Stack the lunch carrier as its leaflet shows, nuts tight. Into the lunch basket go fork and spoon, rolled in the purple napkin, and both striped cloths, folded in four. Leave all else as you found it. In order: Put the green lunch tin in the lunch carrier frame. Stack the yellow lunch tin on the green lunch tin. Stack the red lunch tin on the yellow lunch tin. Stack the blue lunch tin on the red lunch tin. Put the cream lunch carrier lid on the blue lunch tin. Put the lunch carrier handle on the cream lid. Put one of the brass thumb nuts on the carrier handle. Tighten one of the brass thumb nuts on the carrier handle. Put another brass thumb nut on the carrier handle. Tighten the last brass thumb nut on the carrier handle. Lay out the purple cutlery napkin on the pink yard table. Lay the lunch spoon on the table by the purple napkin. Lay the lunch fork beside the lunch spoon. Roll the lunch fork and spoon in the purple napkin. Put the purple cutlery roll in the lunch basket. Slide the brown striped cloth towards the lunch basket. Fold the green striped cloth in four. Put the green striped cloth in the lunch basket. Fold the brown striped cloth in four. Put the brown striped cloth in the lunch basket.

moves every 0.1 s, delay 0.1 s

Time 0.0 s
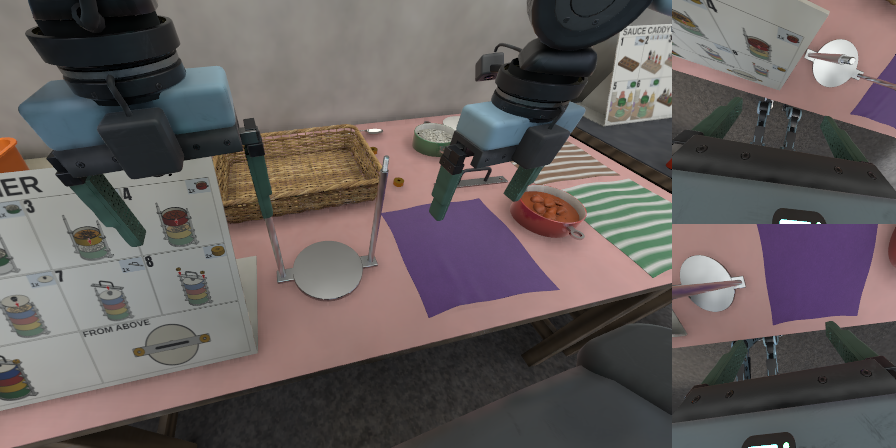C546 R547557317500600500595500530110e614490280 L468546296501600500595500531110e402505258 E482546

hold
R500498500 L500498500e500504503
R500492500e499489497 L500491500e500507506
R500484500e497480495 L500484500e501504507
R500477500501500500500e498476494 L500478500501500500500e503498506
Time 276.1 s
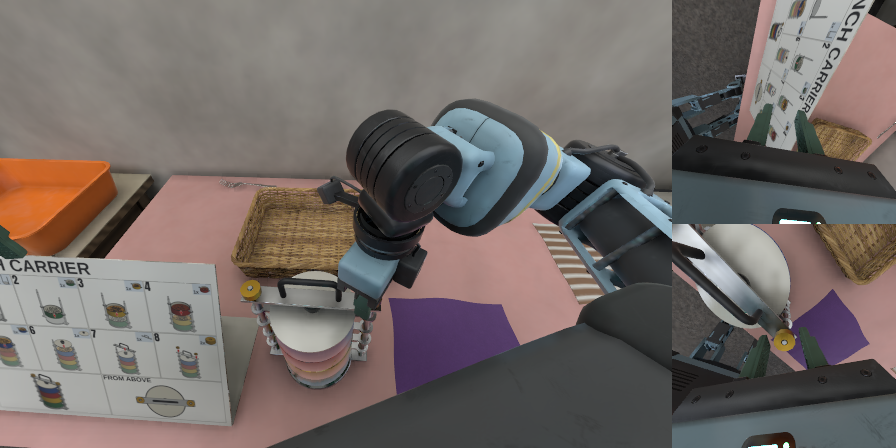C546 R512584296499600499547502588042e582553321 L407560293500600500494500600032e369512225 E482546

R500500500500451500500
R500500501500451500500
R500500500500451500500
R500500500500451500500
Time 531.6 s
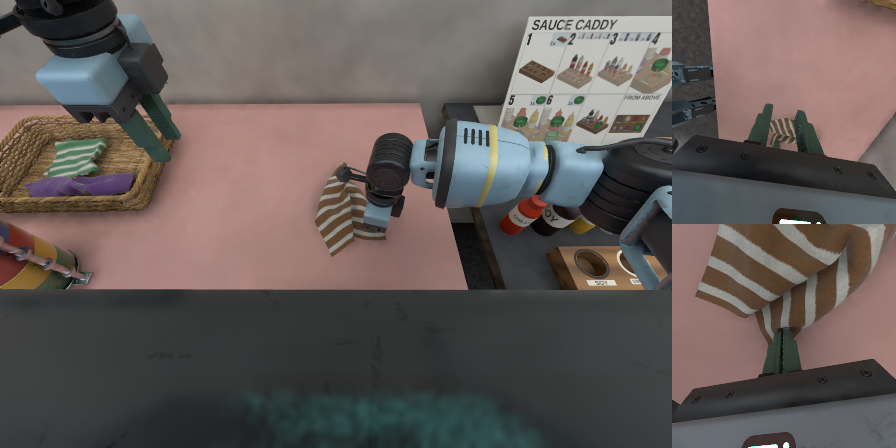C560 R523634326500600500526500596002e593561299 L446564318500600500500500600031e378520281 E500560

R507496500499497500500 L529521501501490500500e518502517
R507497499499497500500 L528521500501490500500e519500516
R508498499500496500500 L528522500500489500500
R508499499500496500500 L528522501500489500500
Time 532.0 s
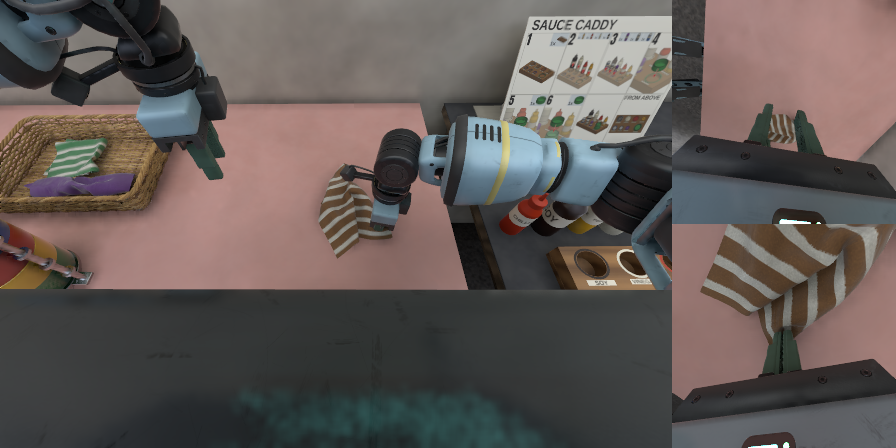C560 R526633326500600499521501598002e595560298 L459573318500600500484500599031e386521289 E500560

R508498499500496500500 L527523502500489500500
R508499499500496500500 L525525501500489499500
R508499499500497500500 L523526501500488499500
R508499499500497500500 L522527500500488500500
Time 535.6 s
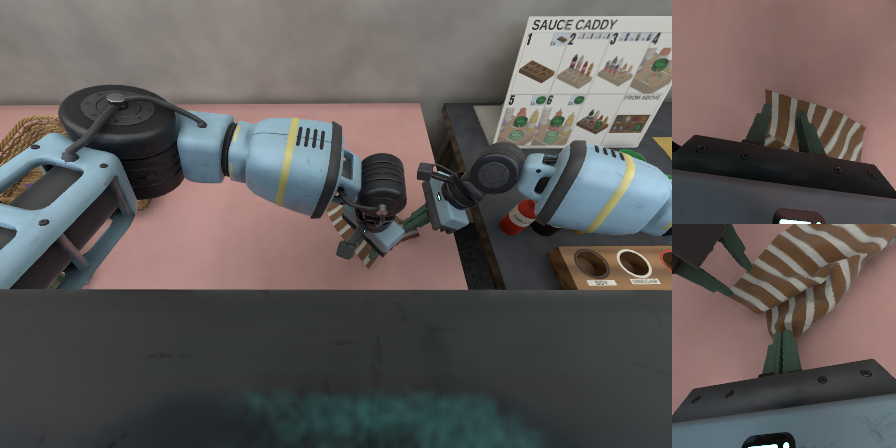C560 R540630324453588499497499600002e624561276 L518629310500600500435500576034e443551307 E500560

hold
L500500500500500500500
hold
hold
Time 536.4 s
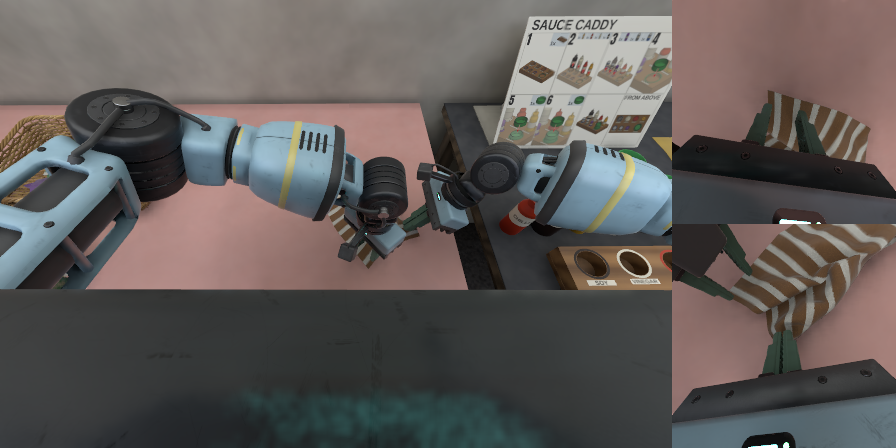C560 R540630324453588499497499600002e624561276 L518631309500600500436500577034e444552307 E500560

L499510501
L499509501
L500507500
L500505500
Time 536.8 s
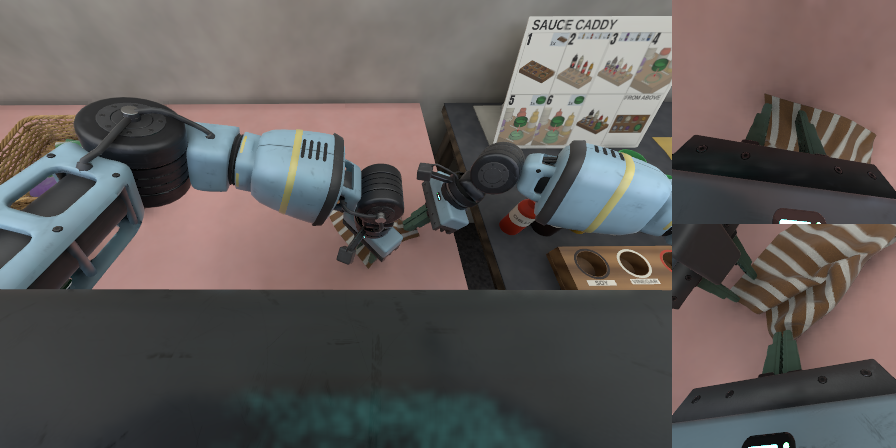C560 R540630324453588499497499600002e624561276 L518635310501600500436500577034e444554306 E500560

hold
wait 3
L500501500
L500502500
L500503500
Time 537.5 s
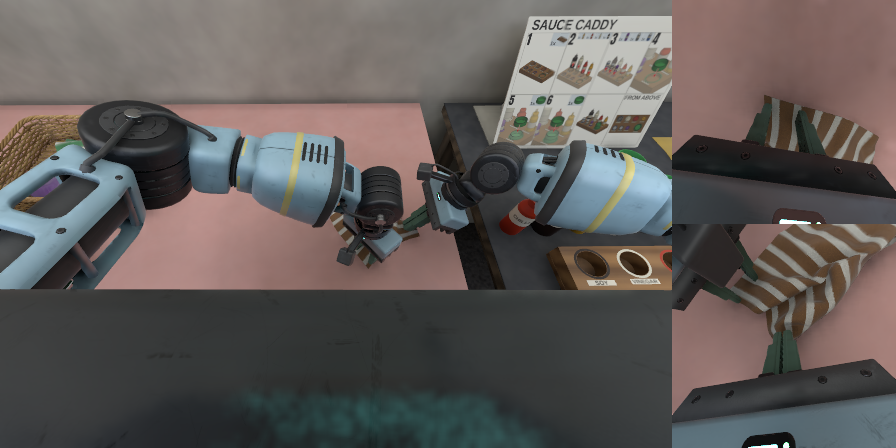C560 R540630324453588499497499600002e624561276 L518636310501600500436500577034e444555306 E500560

L500503500
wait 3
L499503500500500500495
hold
L500502500
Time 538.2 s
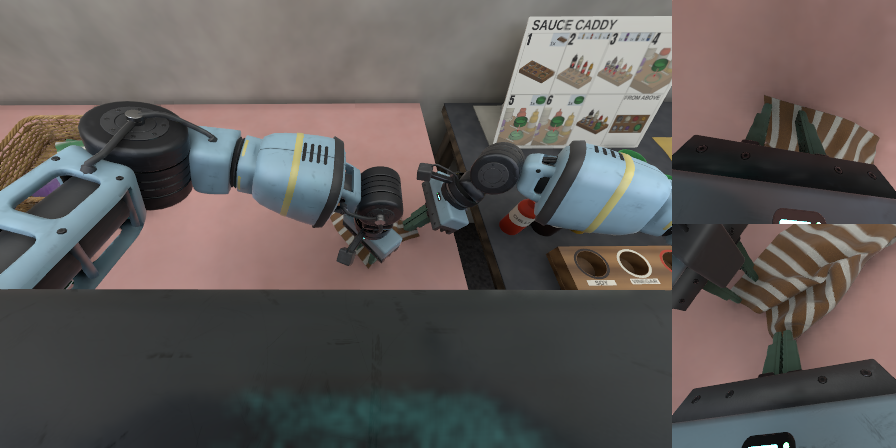C560 R540630324453588499497499600002e624561277 L518636310501600500436500577030e444555306 E500560

hold
L500502500500500500497
L500503500500500500497
hold
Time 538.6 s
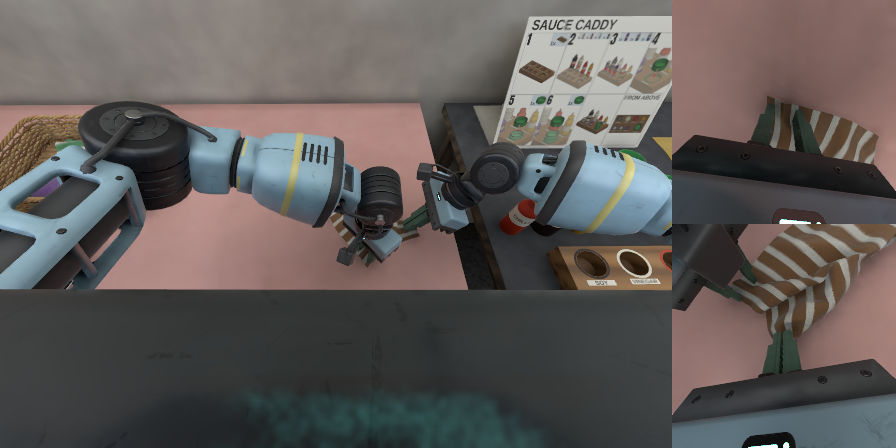C560 R540630324453588499497499600002e624561277 L518636310501600500436501577027e444555306 E500560

hold
L499502500500500500495
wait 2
L500503500
L500503500500500501497
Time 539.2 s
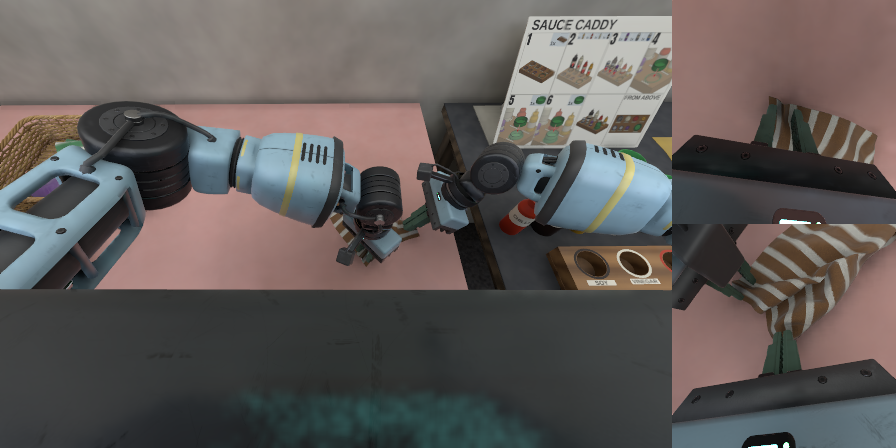C560 R540630324453588499497499600002e624561277 L518636310501600500436501577022e444555306 E500560

hold
hold
hold
L499502500500500500495
hold
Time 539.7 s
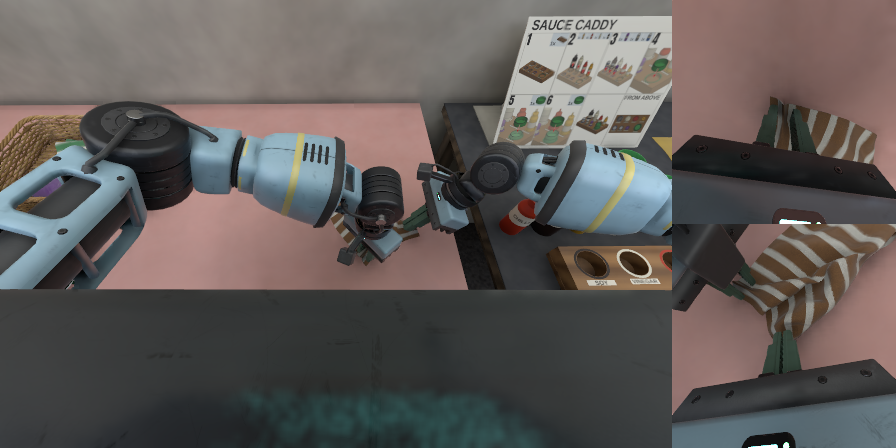C560 R540630324453588499497499600002e624561277 L518636310500600500436500577019e444555306 E500560

L499503500
hold
L499503500500500500497
hold
hold
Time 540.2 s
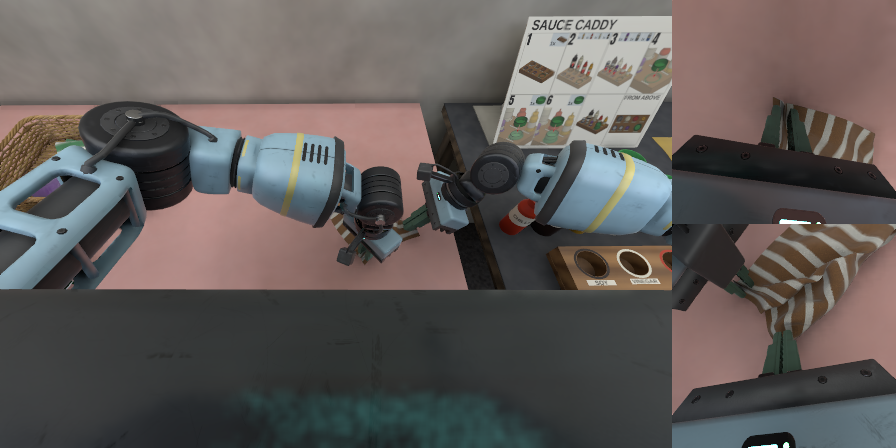C560 R540630324453588499497499600002e624561277 L518636310501600500436500577011e444555306 E500560

hold
L499502500500500500497
hold
L500503500
hold
L499503500500500500497
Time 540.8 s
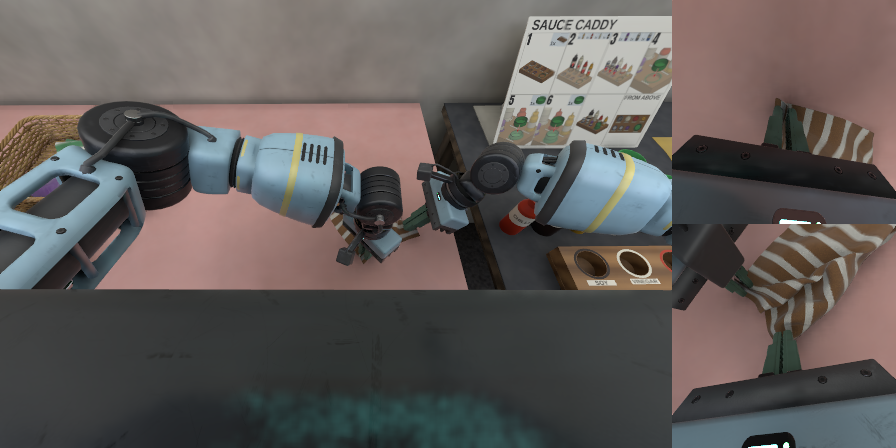C560 R540630324453588499497499600002e624561277 L518636310501600500436500577007e444555306 E500560

hold
L499503500500500501504
hold
L499503500500500500497
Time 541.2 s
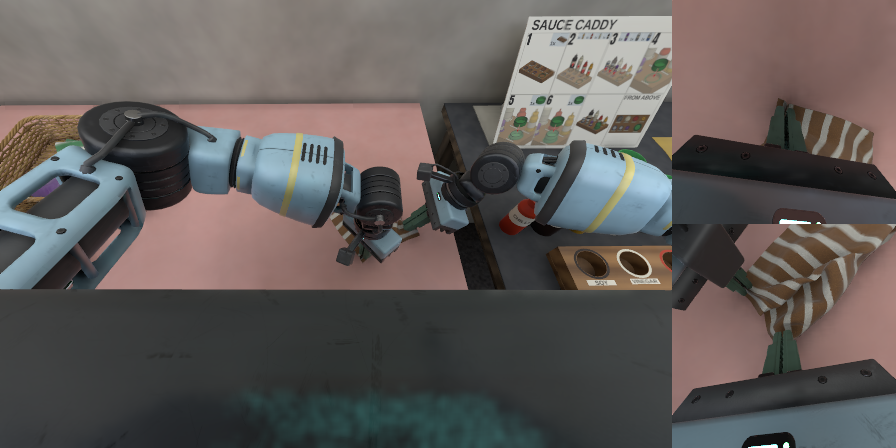C560 R540630324453588499497499600002e624561277 L518636310501600500436500577003e444555306 E500560

hold
hold
L500502500500499500504
hold
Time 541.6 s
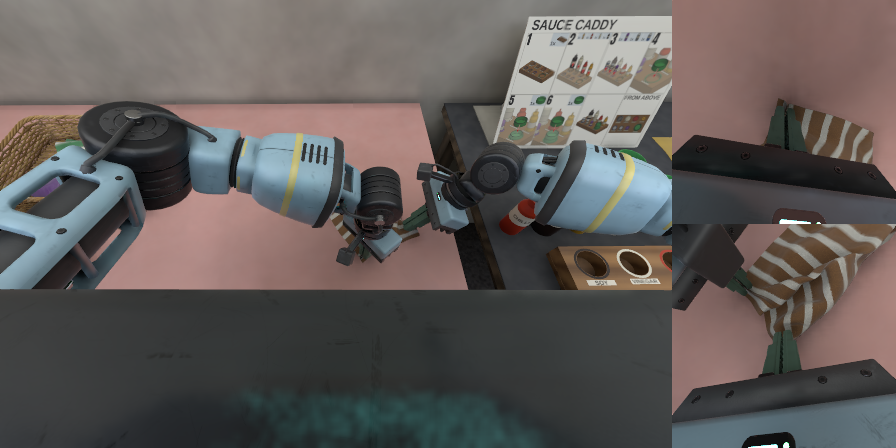C560 R540630324453588499497499600002e624561277 L518636310501600500436500577002e444555306 E500560

L499503500
hold
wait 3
R500499500500500498500 L497500500500502501500
R500498499500500497500 L494498500500504501500
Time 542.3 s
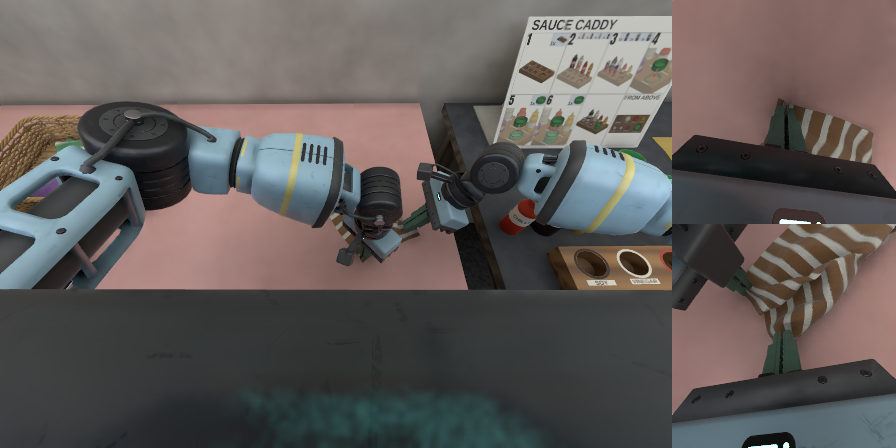C560 R540630324453588499497499600002e624561277 L518636310501600500436500576002e444555306 E500560

R499497497500500495500 L490494501500506500500
R499496496500500493500 L488490501500508500500
R499495496499500492500 L487488500499509501500
R499494496499500492500 L486487500499510501500
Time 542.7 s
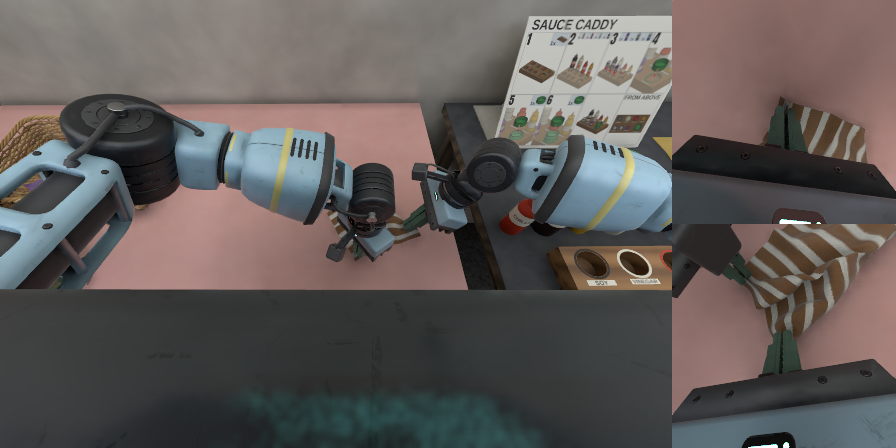C560 R540628323460592500498499600002e623559278 L514633310500600501443500582002e440553307 E500560

R499492495500500491500e494490510 L486487501500510500500
R499491494500500491500e494489510 L485487501500510500500
R499489494500500491500 L486487500500510500500
R499488493500500491500 L487487500500510501500
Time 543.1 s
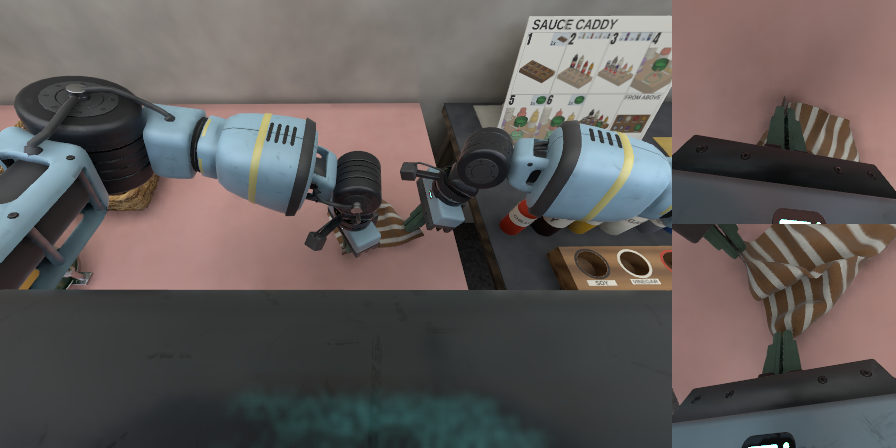C560 R540625321472596499498500600002e620555282 L507627310500600500456500590002e434548308 E500560

R499487493500500491500 L487487501499510501500
R499486493500500492500 L487487501499509500500
R498486493500500492500 L486487501500509500500
R498485493500500492500 L486486500500510500500
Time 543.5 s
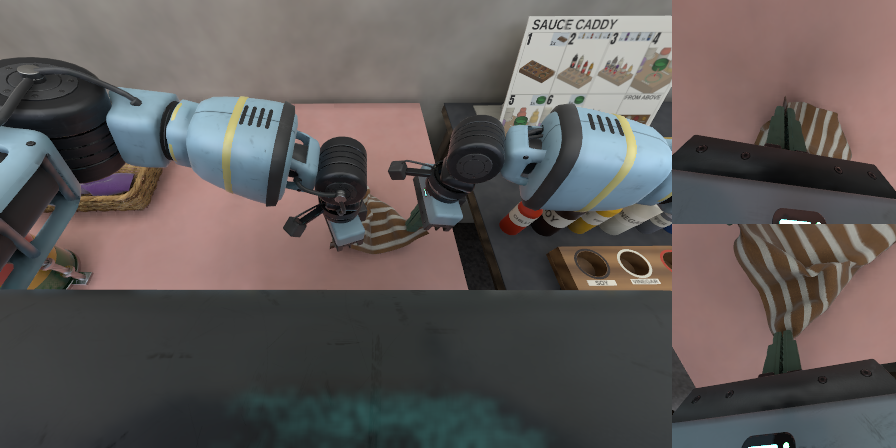C560 R539619318485599500498500600002e617552286 L502622311499600500469500595002e427544307 E500560

R498484493500499493500 L487486500500510500500
R497483493500499495500 L488485501500510500500
R497483494500500497500 L488484500500508500500
R497482495500500498500 L488482500500506500500
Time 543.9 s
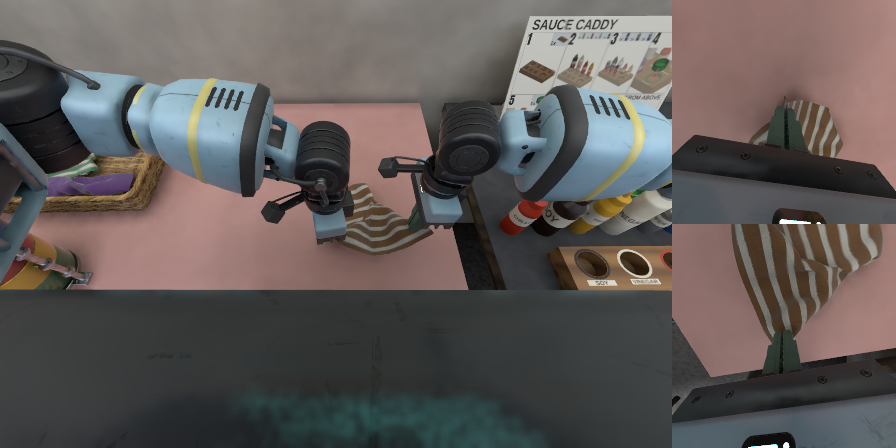C560 R538611315495600500498500600002e614548290 L496615311500600500484500599002e421540307 E500560

R496481495500500498500 L490481499499505500500
R496480495500500498500 L491480499499504501500
R496481495500500498500e496486504 L491479499500504501500
R497480495500500498500 L491478499500504500500
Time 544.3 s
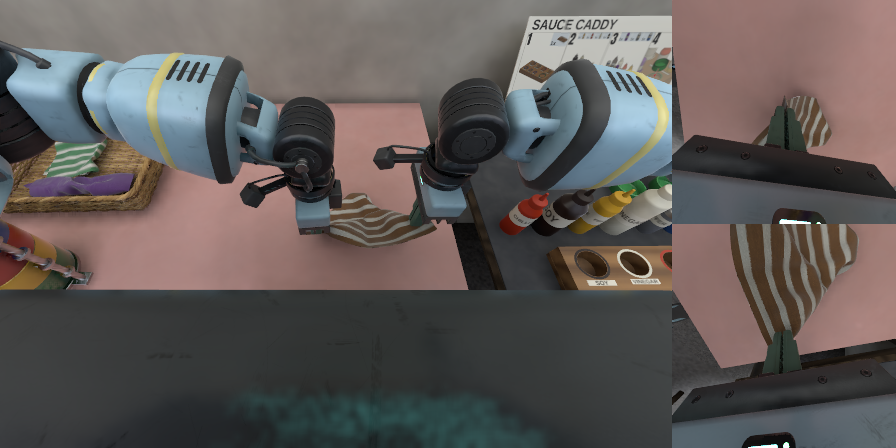C560 R537603313498600500498500600002e612544291 L491607311499600500492500600002e416535305 E500560

R497480496 L491478499500504500500
R497481497 L492479498500503500500
R496480498 L494478498e492485496
R497480498 L494478498e493485496
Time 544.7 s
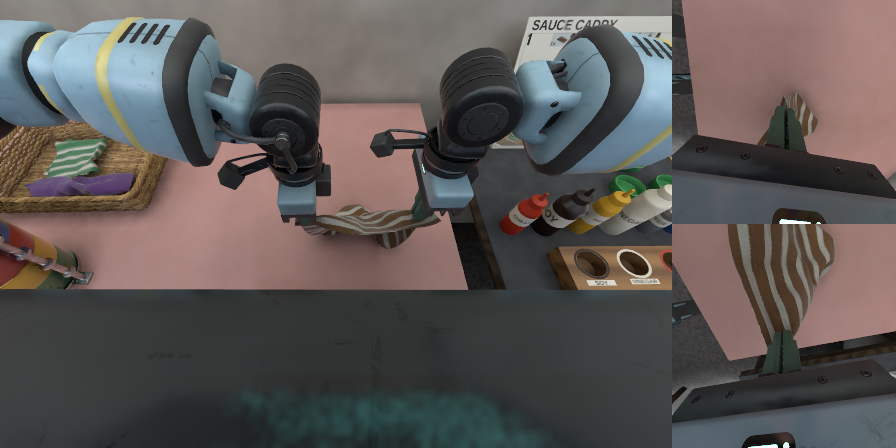C560 R535594311500600500498500600002e611538293 L487597310500600500498500600002e411529304 E500560

R497480498 L494477498e492485495
R496480498 L494476499
R496480498 L495477499
R497481498 L495479498
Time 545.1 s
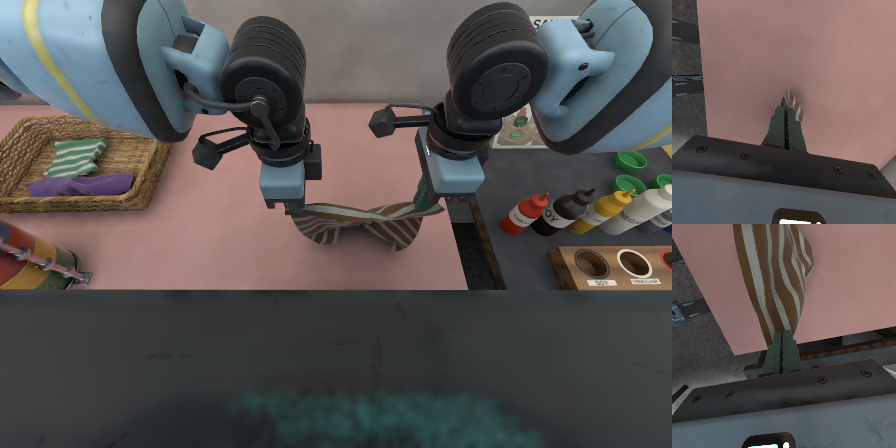C560 R533585310499600500498500600002e609534293 L485587309500600501498499600002e408523302 E500560

R498482499 L496480498
R498485499 L497483498
R498489499 L498487499
R499492500500500499500 L498491500
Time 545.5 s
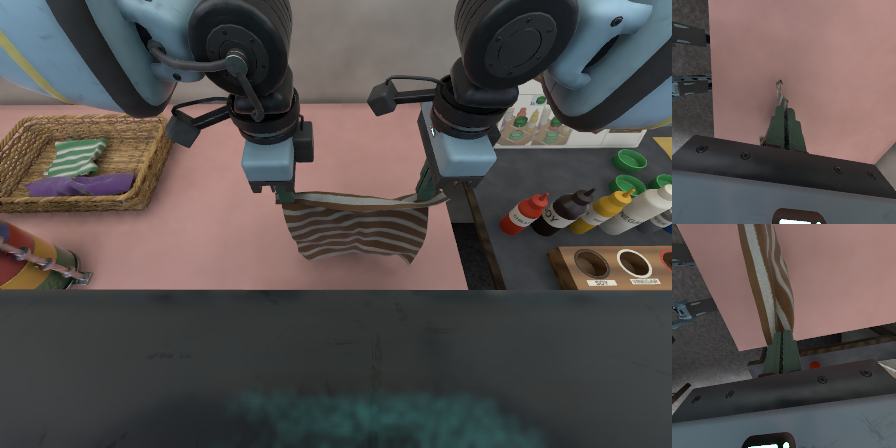C560 R532577310499600500498500600002e608530294 L483578309500600500498500600002e406519300 E500560

R499496500
L500499500
hold
hold
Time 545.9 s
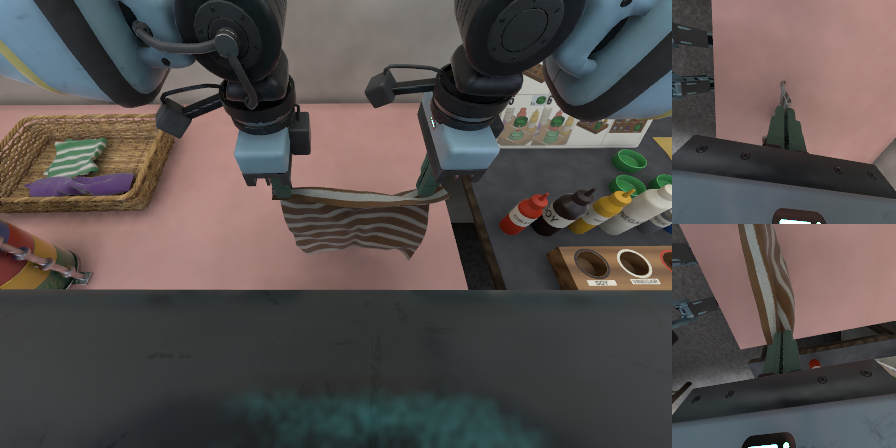C560 R532575309500600500498500600002e607529294 L482576308499600500498500600002e405517299 E500560

L500500500
hold
hold
hold
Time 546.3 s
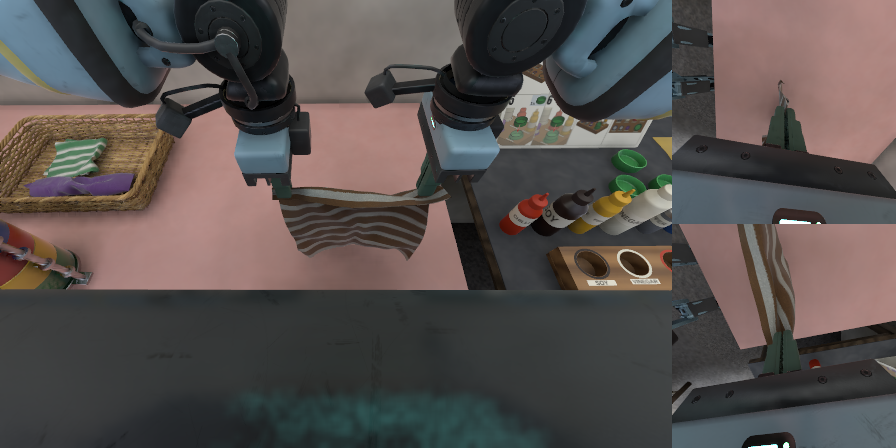C560 R532575309500600500498500600002e607529294 L482576308499600500498500600002e405517299 E500560

hold
hold
hold
hold
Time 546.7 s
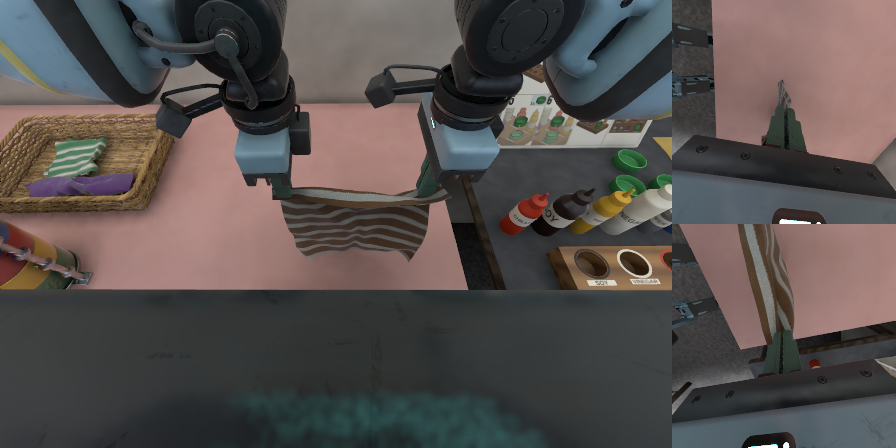C560 R532575309500600500498500600002e607529294 L482576308499600500498500600002e405517299 E500560

hold
hold
hold
hold
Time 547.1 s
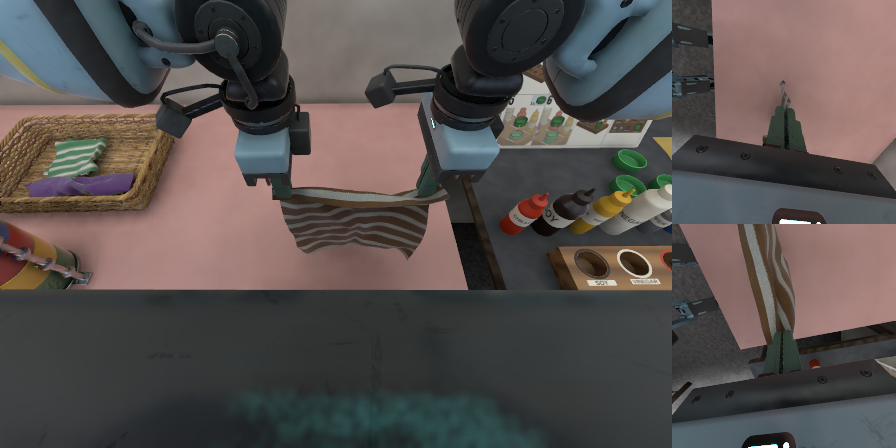C560 R532575309500600500498500600002e607529294 L482576308499600500498500600002e405517299 E500560

hold
hold
hold
hold
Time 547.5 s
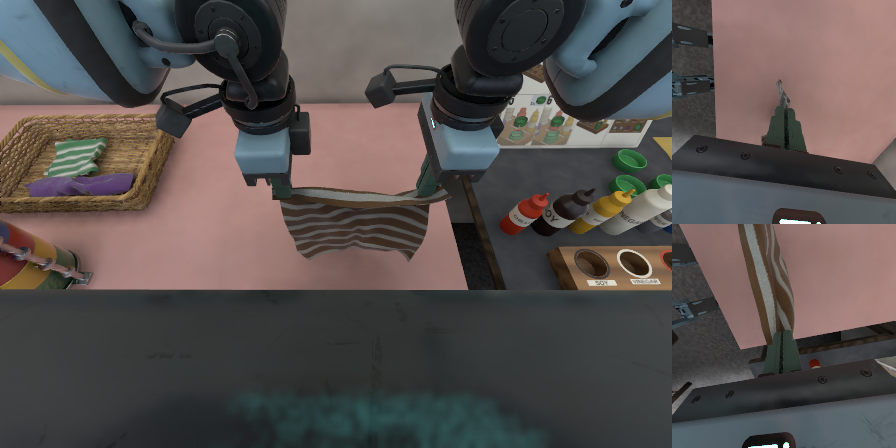C560 R532575309500600500498500600002e607529294 L482576308499600500498500600002e405517299 E500560

hold
hold
hold
hold
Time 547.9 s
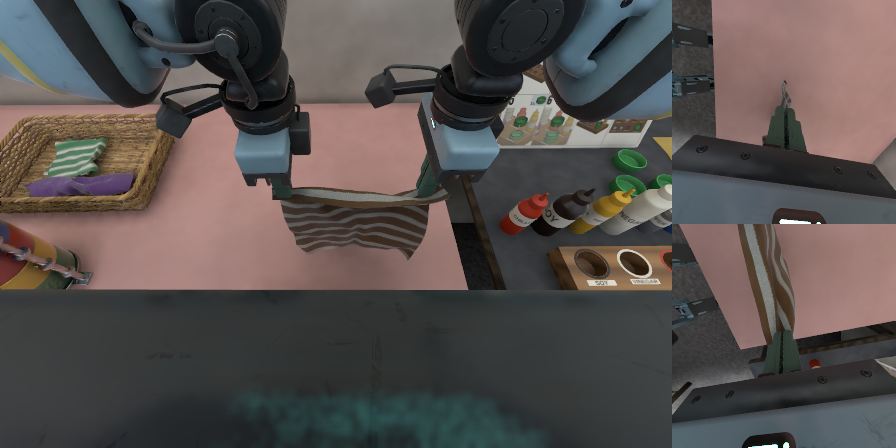C560 R532575309500600500498500600002e607529294 L482576308499600500498500600002e405517299 E500560

hold
hold
hold
hold
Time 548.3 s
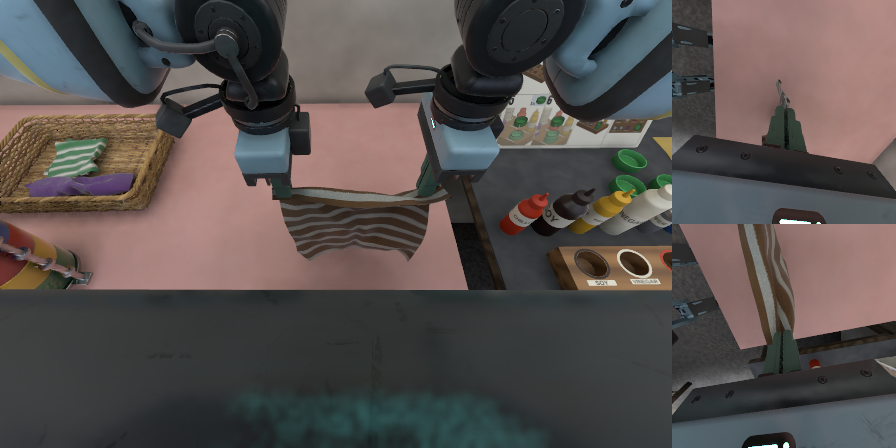C560 R532575309500600500498500600002e607529294 L482576308499600500498500600002e405517299 E500560

hold
hold
hold
hold
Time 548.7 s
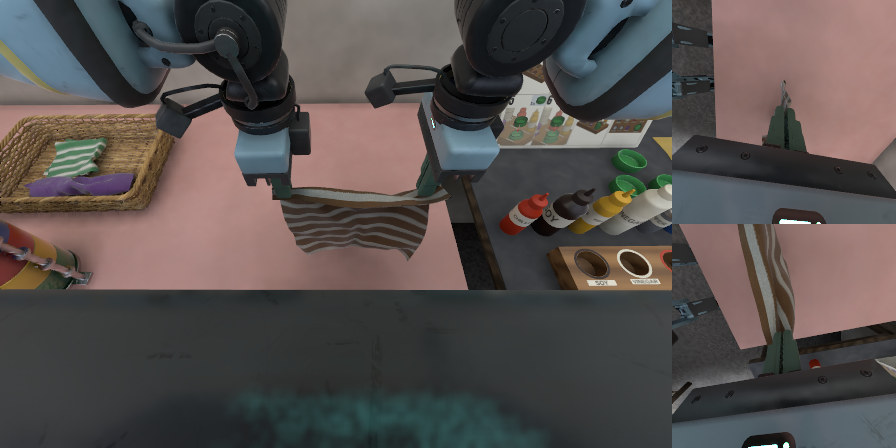C560 R532575309500600500498500600002e607529294 L482576308499600500498500600002e405517299 E500560

hold
hold
hold
hold
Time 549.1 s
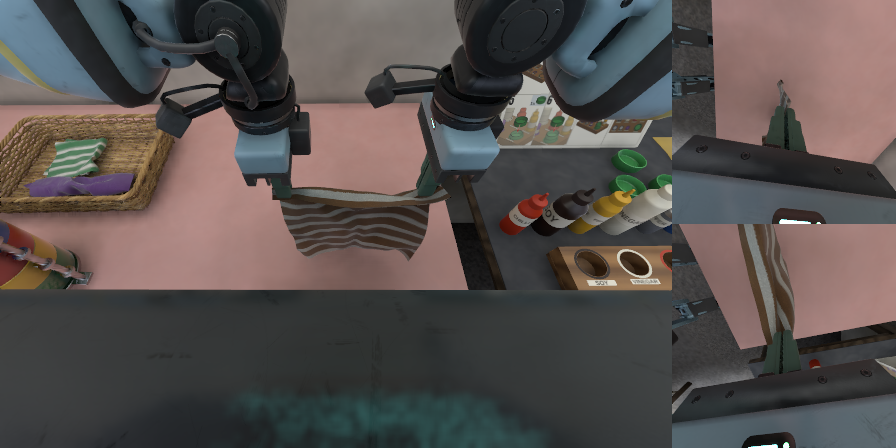C560 R532575309500600500498500600002e607529294 L482576308499600500498500600002e405517299 E500560

hold
R500503501 L500503501
R500507503500499501500 L500507503
R501511505 L499511505
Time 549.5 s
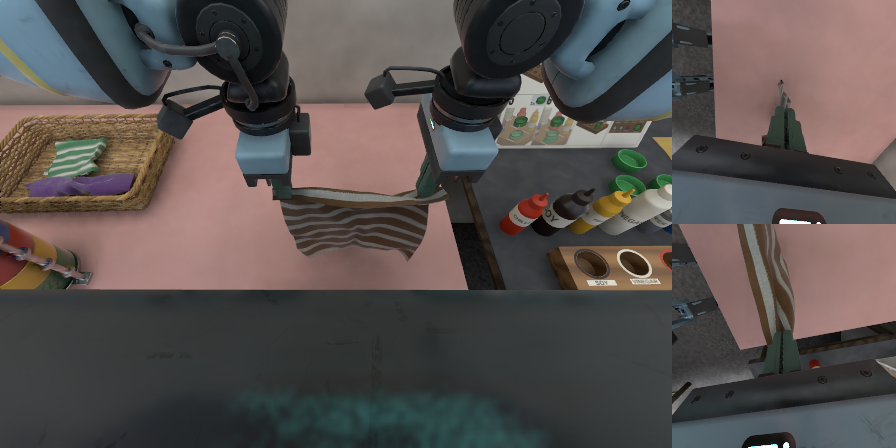C560 R532576310500600500498500600002e607529294 L482577309499600500498500600002e405518299 E500560

R501513507 L499513507
R500513509 L499513509500500499500
R500513511e499503501 L500513511
R500513513 L500513512
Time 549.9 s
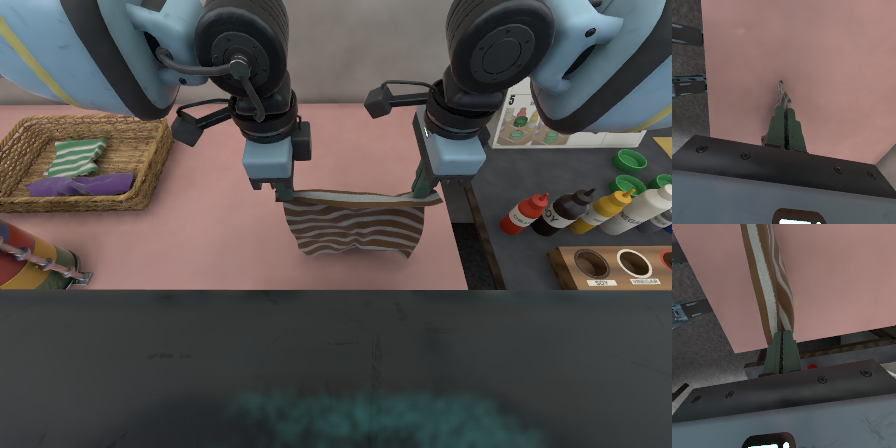C560 R532582313499600500497500600002e607533294 L482582312500600500498500600002e405521300 E500560

R500512514 L500512513
R499512514 L499512514
R499511515 L499512515
R499511514 L500512515
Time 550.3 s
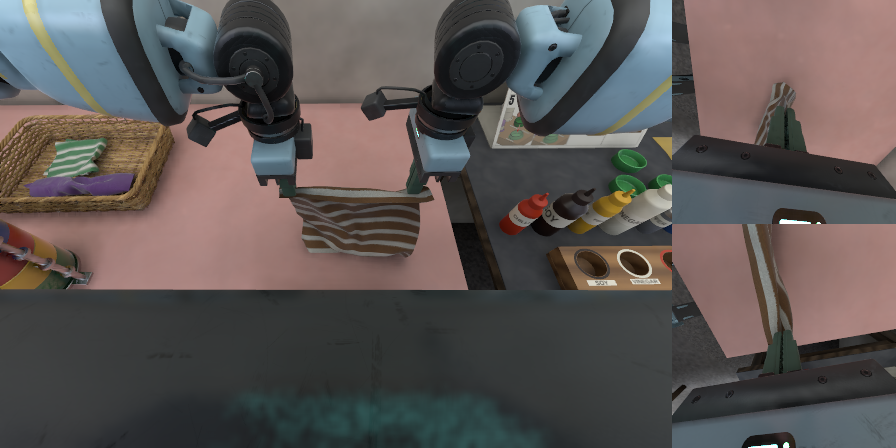C560 R532587319499600500497500600002e606535295 L482588318500600500498500600002e406525301 E500560

R500511515 L500511515
R500511515 L499510515
R499511515 L499511515
R499511515 L499511515
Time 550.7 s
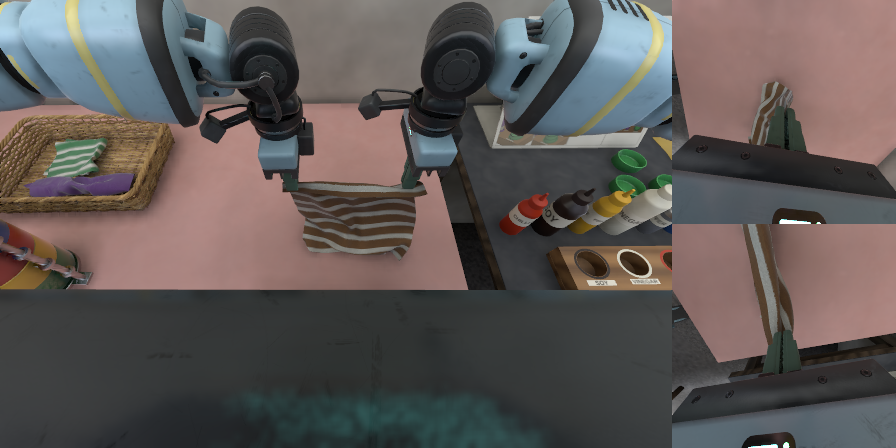C560 R532592326500600500497500600002e604537297 L482593325500600500498500600002e407528302 E500560

R499511515 L500511515e507504503
R500511515 L500511515e507504503
R500510516500501500500 L500510515e507505503
R499510516 L499511515
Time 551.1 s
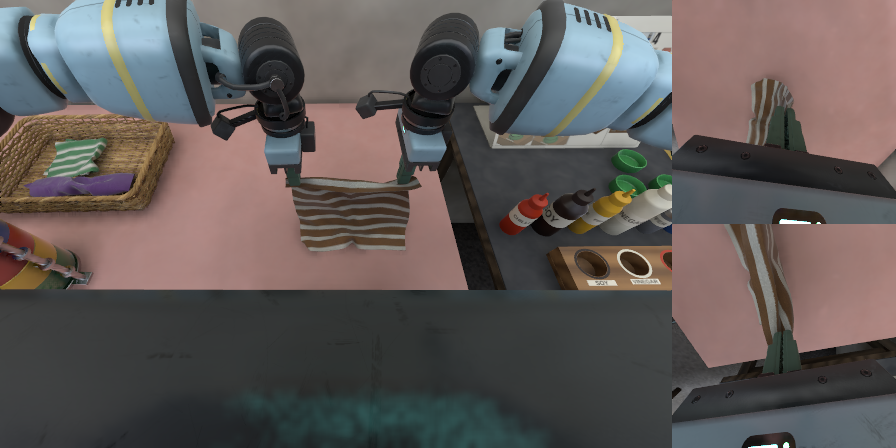C560 R532597333500600500498500600002e602540298 L482597332500600500498500600002e409530303 E500560

R499511515 L499511515
R500512514 L499511515
R500511515 L500511515
R499511515 L500511515
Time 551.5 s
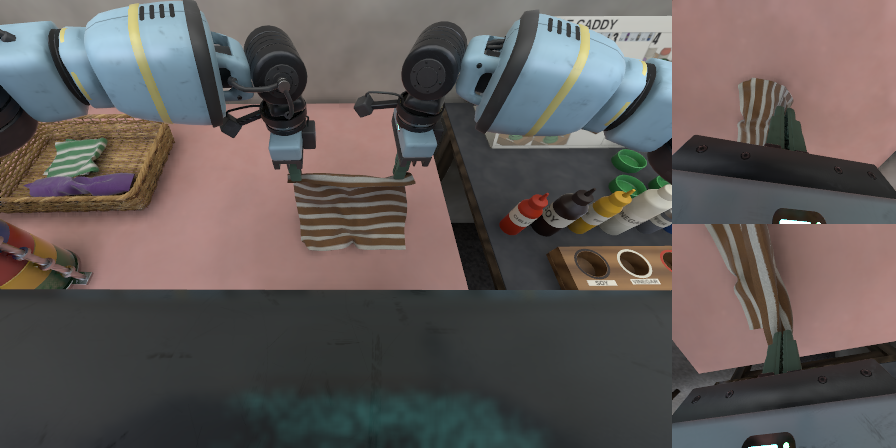C560 R532602339500600500498500600002e599543299 L481602338500600500498500600002e412534304 E500560

R499511515 L500511515
R499511515 L499511515
R500511515e492502503 L499511515
R500510513 L500510513
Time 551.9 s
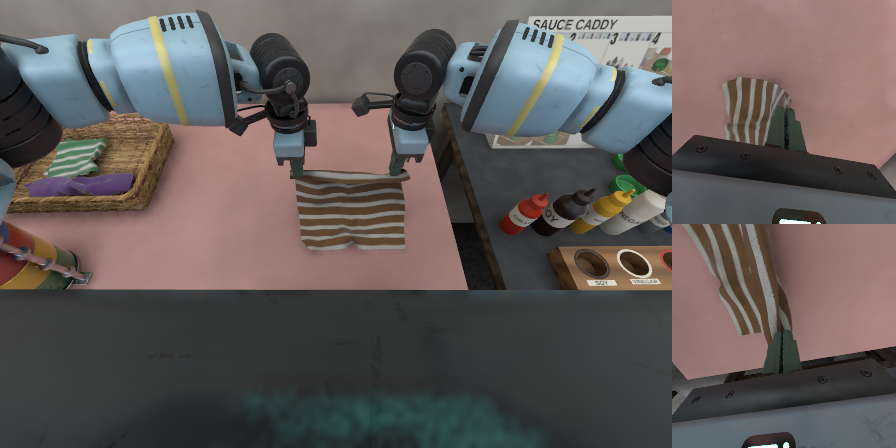C560 R531607346500600500498500600002e595545301 L481607345500600500498500600002e415537305 E500560

R499508511 L500508510
R500506508 L499506508
R500504505 L500504506
R500502503
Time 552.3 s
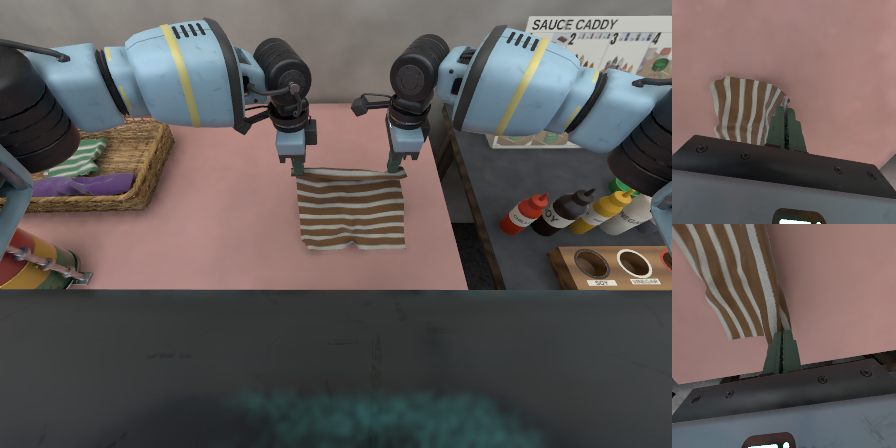C560 R531610350500600500498500600002e592546302 L481611349501600500498500600002e418539306 E500560

R500501501 L500501500
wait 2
L500500500
R500501500 L500501500
R501503499 L500503499499501501500
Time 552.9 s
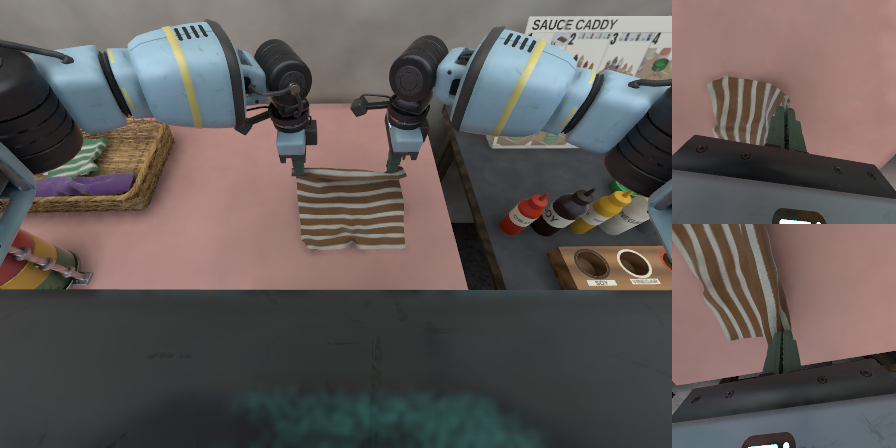C560 R531611351500600500498500600002e591547302 L481611350501600501498499600002e418540306 E500560

R501506498 L500506498
R501509497 L501510498
R501511496 L501511496
R501512495 L500511494
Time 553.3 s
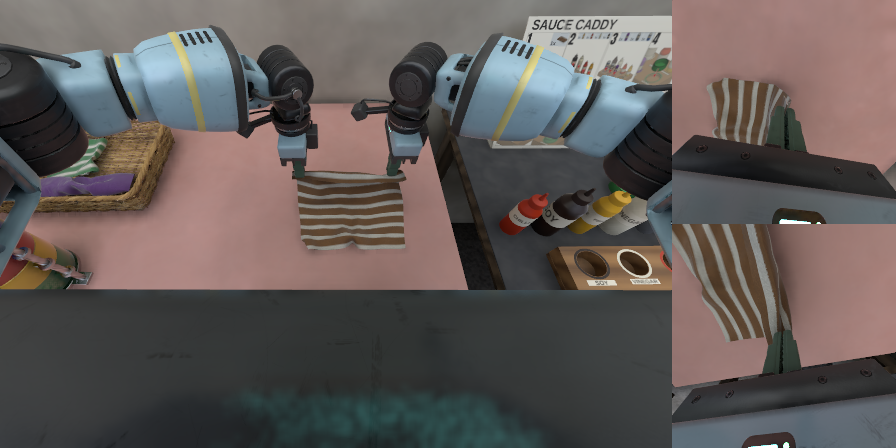C560 R532613350500600500498500600002e592548302 L481614349500600500499500600002e419541306 E500560

R501511493501499500500 L500511493501500500500
R501510491 L501510492502500500500
R501509490502500500500 L501509490502500500500
R501508488502500500500 L501508489502500500500
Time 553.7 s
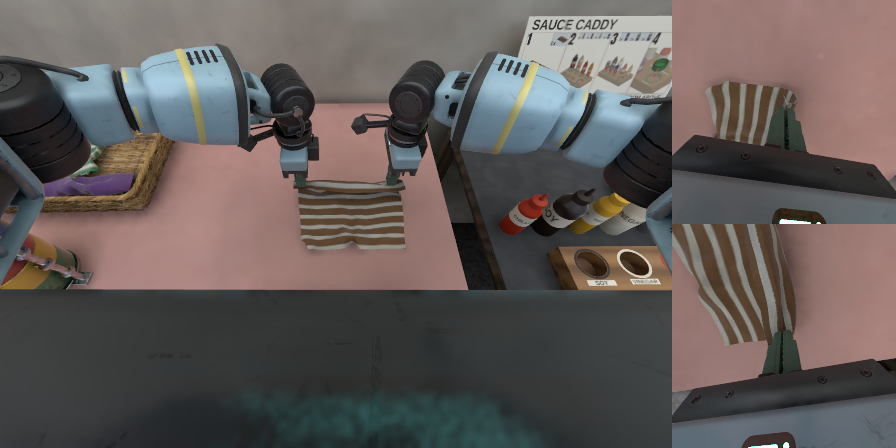C560 R532618347500600501497499600002e593550301 L482618346500600501499499600002e418543306 E500560

R501508488502500500500 L501508488502500500500
R501507488502500500500 L501507488502500500500
R501507488502500500500 L501507488502500500500
R501507487502500500500e507500497 L501507488502500500500
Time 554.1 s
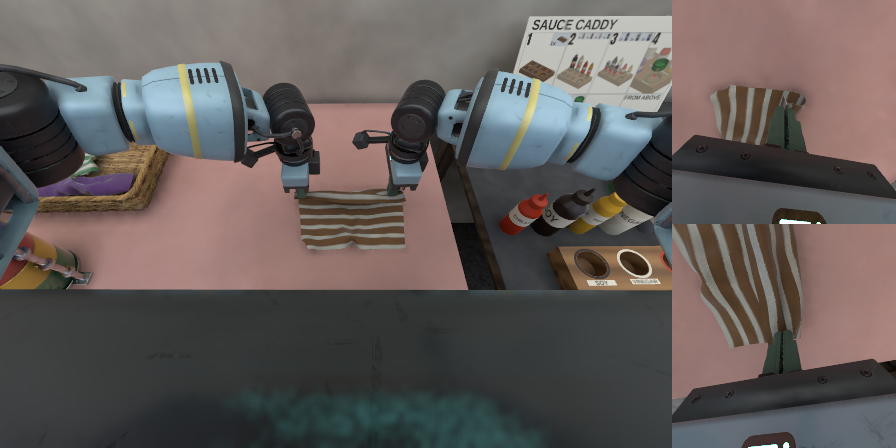C560 R532622342500600504497496600002e597552299 L482622341499600504498496600002e415544305 E500560

R501507487502500500500 L501507487502500500500
R501506488502500500500 L501506487502500500500e497498499
R501506488502500500500 L501506488502500500500
R502506487502500500500 L501506488502500500500
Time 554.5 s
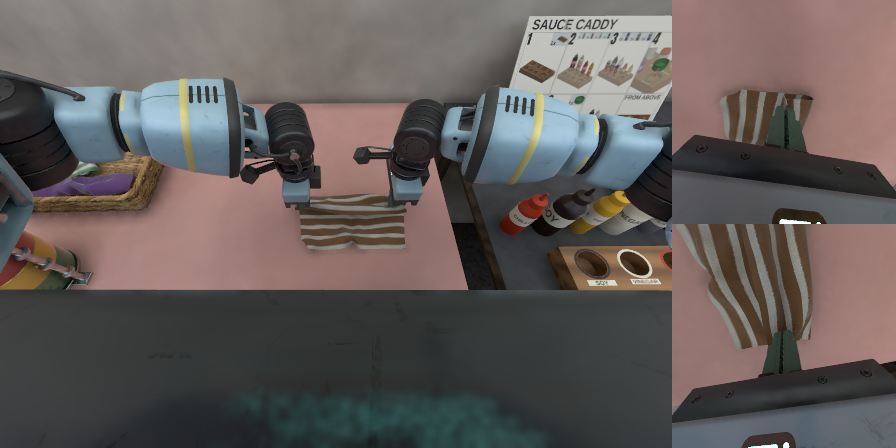C560 R533624336500600508497492600002e600553297 L482625335499600507498493600002e414545305 E500560

R501507487502500500500 L501507487
R500507487 L501507487501500500500
R501507488 L501507488
R501506490 L501506490
